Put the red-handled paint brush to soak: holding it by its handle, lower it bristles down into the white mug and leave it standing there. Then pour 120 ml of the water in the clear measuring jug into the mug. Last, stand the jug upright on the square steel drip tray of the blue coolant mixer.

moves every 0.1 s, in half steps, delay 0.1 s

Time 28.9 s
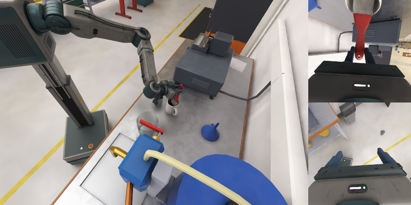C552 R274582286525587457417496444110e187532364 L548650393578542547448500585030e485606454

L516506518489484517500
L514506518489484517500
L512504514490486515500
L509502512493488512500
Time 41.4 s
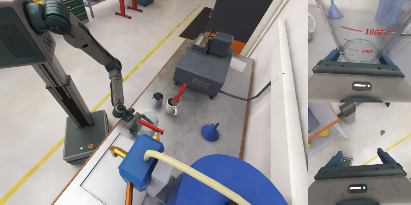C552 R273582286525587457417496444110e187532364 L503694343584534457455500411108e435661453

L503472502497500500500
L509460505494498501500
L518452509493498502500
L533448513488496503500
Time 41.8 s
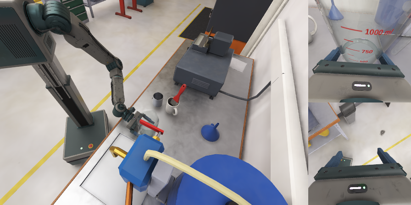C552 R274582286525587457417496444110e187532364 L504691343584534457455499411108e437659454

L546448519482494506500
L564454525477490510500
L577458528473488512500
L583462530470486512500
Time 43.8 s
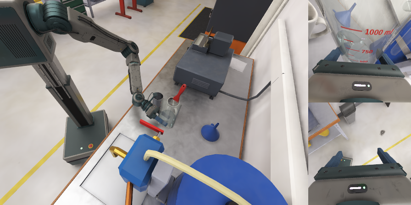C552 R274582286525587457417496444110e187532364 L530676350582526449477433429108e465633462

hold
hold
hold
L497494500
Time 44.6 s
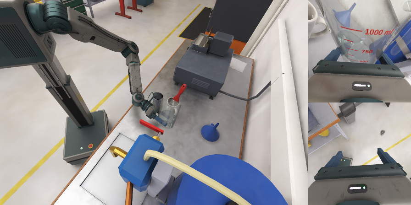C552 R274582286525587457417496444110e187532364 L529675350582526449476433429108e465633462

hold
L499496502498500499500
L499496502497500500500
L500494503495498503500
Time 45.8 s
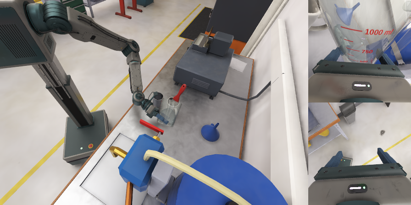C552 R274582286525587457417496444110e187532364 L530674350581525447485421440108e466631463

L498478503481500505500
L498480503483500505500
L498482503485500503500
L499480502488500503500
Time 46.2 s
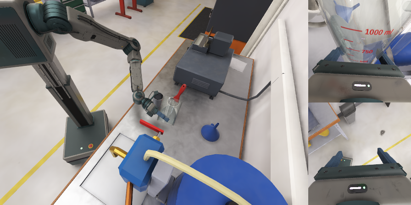C552 R274582286525587457417496444110e187532364 L530671350580521444488414450108e468628464

L498482503489500504500
L498482503489500504500
L498482503490500503500
L499482504489500501500
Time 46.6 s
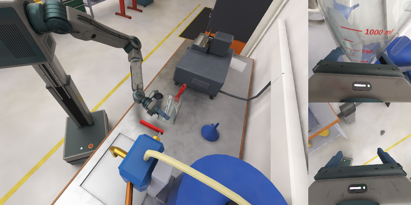C552 R274582286525587457417496444110e187532364 L530669350580519443491410457108e469626465

L499482504489500501500
L499482504489500504500
L498482503489500504500
L498482503490500503500
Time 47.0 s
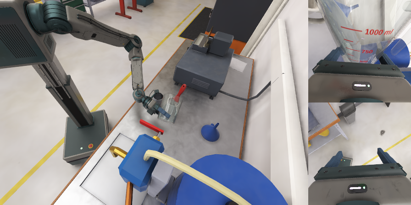C552 R274582286525587457417496444110e187532364 L530667351579517442492408463108e471623465

L498482503489500501500
L498482503490500503500
L498484503490500503500
L498486503493500502500
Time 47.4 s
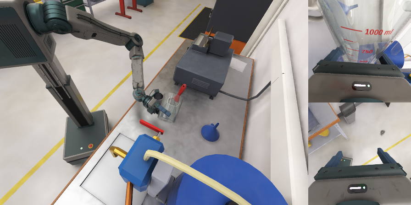C552 R274582286525587457417496444110e187532364 L530665351579515441494405469108e472621466

L498488503494500501500
hold
hold
hold
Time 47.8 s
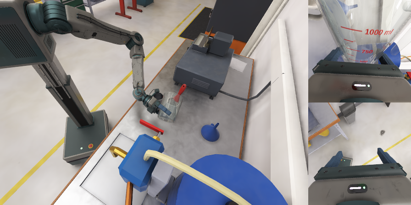C552 R274582286525587457417496444110e187532364 L530663351579514440496404472108e473619466

hold
hold
L499496502500500500500
hold
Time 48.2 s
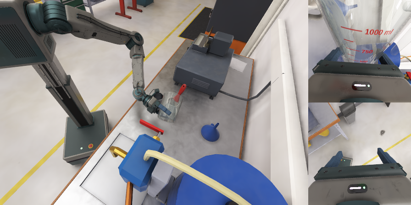C552 R274582286525587457417496444110e187532364 L530663351579514440496404472108e473619466

hold
hold
L498498503504500498500
L499504502508500496500
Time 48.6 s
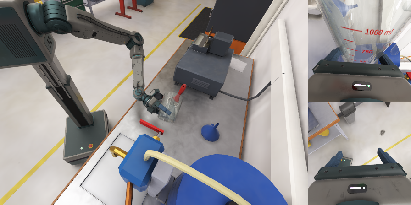C552 R274582286525587457417496444110e187532364 L530663351579514440496404472108e473619466

L497512500515500494500
L497520500522500492500
L497528500527500491500
L497532500531500489500
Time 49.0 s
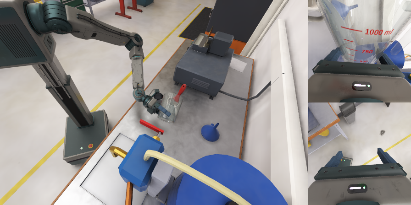C552 R274582286525587457417496444110e187532364 L530665351579516441493406466108e472622466

L496532499533500488500
L496528499533500488500
L497526500533500488500
L497520500531500489500
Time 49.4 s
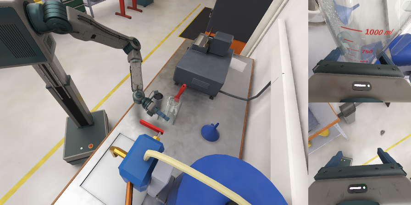C552 R274582286525587457417496444110e187532364 L530671350580522445488415449108e468628464

L496518502531500489500
L497510500529500489500
L497506500525500491500
L499502502518500494500
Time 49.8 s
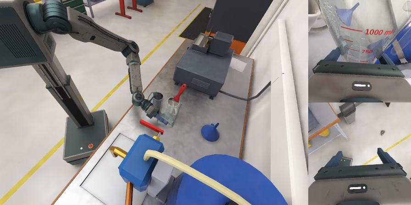C552 R274582286525587457417496444110e187532364 L530675350582526448483425436108e465633462

L499498502511500496500
L499496502
hold
hold
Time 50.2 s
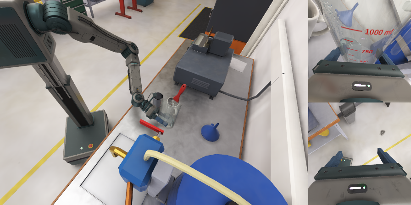C552 R274582286525587457417496444110e187532364 L530676350583528451481433429108e465634461

hold
hold
hold
hold
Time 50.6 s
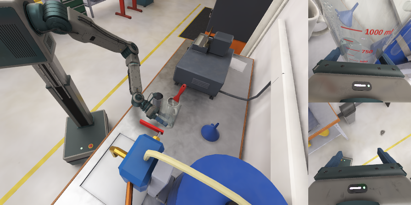C552 R274582286525587457417496444110e187532364 L530676350583528451481433428108e465634461

hold
L498496503503500500500
L498496503504500498500
L498498503510500497500
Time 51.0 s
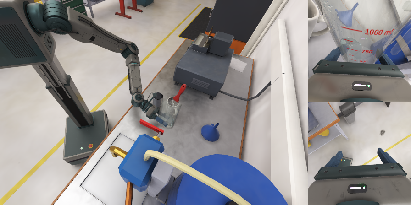C552 R274582286525587457417496444110e187532364 L530676350583528451481433428108e465634461

L498498503515500494500
L499498504522500492500
L498498506527500491500
L498498506531500489500
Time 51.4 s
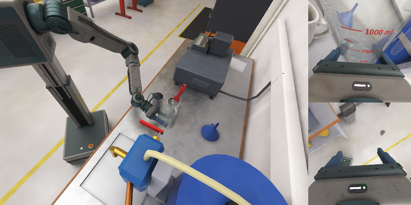C552 R274582286525587457417496444110e187532364 L530676350583530454479439423108e465635461

L496500505534500489500
L488500496533502488500
L480500484530506488500
L465502467524512489500
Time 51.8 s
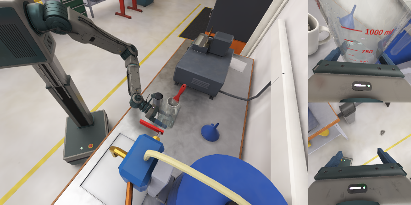C552 R274582286525587457417496444110e187532364 L529677351585533459476456413108e463637459

L450504450521516489500
L435504431517520491500
L425504418515524491500
L418504410513526490500
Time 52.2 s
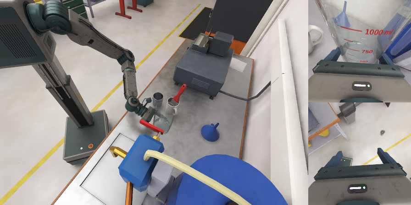C552 R274582286525587457417496444110e187532364 L522678343584534457466470411108e457646454

L416506406510528490500
L415506405510526490500
L415504405510526490500
L413506406512526491500
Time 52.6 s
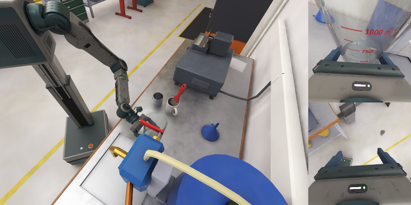C552 R273582286525587457417496444110e187532364 L509679327579533448452479415108e445658444

L413504406512528491500
L415506408512528491500
L415504408510528490500
L417506409509526492500
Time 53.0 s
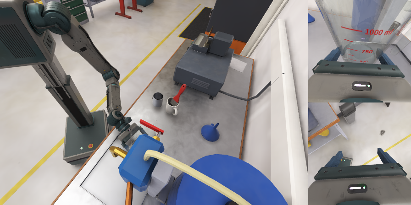C552 R273582286525587457417496444110e187532364 L495681311572533439438488422108e432667432

L417508412509526492500
L424512419509524492500
L433520430508522493500
L448526446507516495500
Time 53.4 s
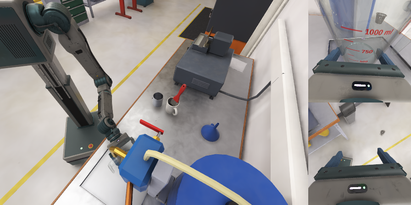C552 R273582286525587457417496444110e187532364 L481683296564534431427496432108e420671420

L464534464504512498500
L479536481
L491536493
L497528500500502500500
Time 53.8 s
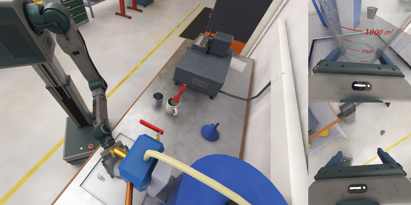C552 R273582285525587457417496444110e187532364 L474688287559534427422500438108e414673414

L499520502
hold
L500504503
hold
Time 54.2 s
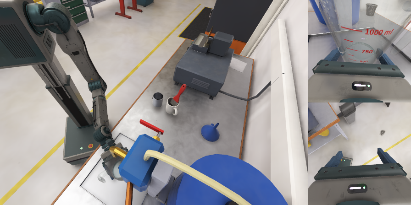C552 R273582286525587457417496444110e187532364 L473693287558535426421500438108e413673414

hold
hold
hold
L500500503500500500510
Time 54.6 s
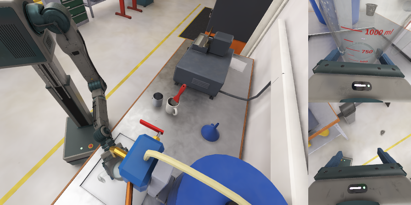C552 R273582286525587457417496444110e187532364 L473693287558534426421500438108e413673414

hold
L498498506
L494496511
L484490523
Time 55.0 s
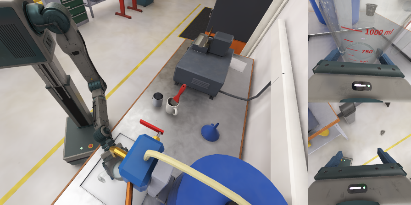C552 R273582286525587457417496444110e187532364 L473693287558534426421500438108e413673414

L472482539
L457472558
L445464574
L437456583
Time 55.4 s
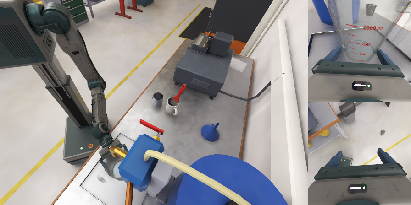C552 R273582285525587457417496444110e187532364 L469691292558535426421501438110e410673419

L436450584
L436446584
L438444581
L442444577
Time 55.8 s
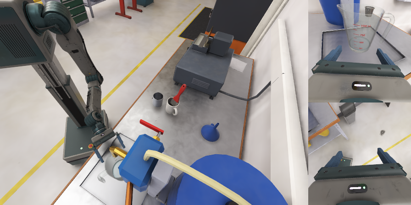C552 R273582286525587457417496444110e187532364 L458684306558535426421501438110e402674433

L450446570
L461456556
L475468539
L487482523
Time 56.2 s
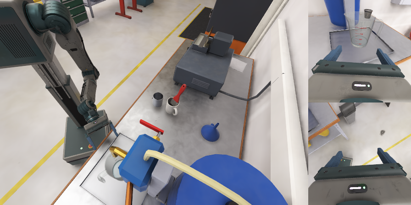C552 R273582286525587457417496444110e187532364 L449675318558535426421501438110e393672444

hold
hold
hold
hold
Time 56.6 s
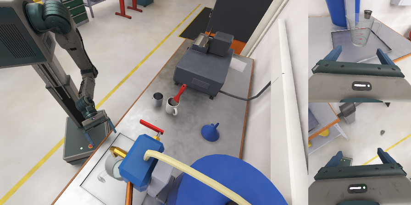C552 R273582286525587457417496444110e187532364 L447673320558535426421501438110e391672446

hold
hold
hold
hold
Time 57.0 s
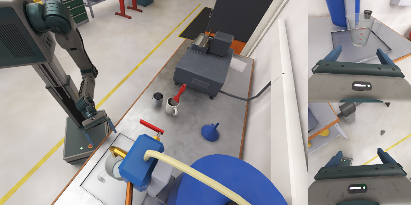C552 R273582286525587457417496444110e187532364 L447673320558534426421501438110e391672446

L503500502
hold
hold
hold
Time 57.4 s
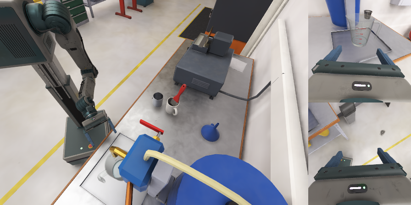C552 R273582286525587457417496444110e187532364 L447673320558534426421501438110e391672446

hold
hold
hold
hold
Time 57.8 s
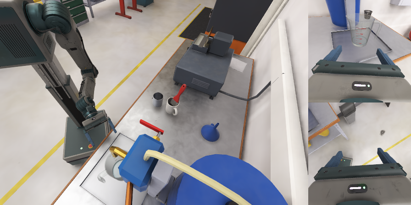C552 R273582286525587457417496444110e187532364 L447673320558534426421501438110e391672446

hold
hold
hold
hold
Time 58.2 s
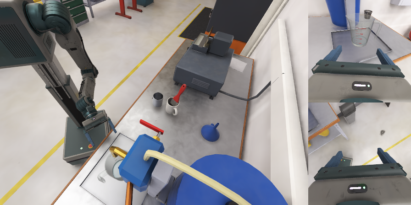C552 R273582286525587457417496444110e187532364 L447673320558534426421501438110e391672446

hold
hold
hold
hold
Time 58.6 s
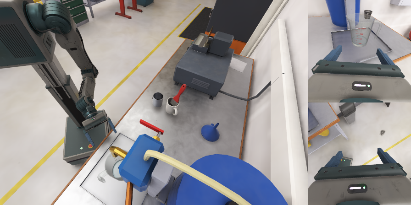C552 R273582286525587457417496444110e187532364 L447673320558534426421501438110e391672446

hold
hold
hold
hold
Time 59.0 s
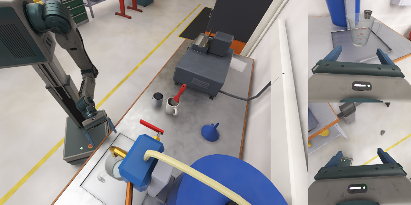C552 R273582286525587457417496444110e187532364 L447673320558534426421501438110e391672446

done
